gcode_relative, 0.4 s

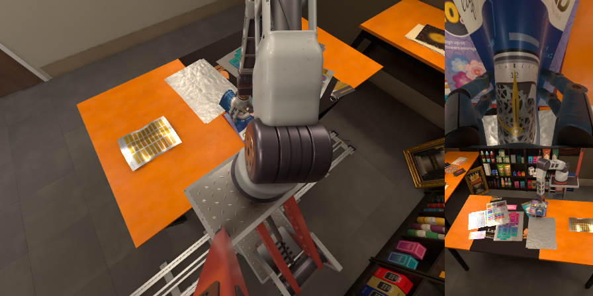R 545 -227 23, 0 0 -100, 1 100 0, 75, tips 19 -47 147, 18 44 147, -18 41 147, -18 -44 147. Base. Camera 190 156 725, 32 -23 -92, -59 -81 0

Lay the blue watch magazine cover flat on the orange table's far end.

G91 G1 X0.3 Y-1.7 Z3.0 A0.0 B0.0 C0.0 S58.8
M100 (thumb) 0.0 1.3 0.2
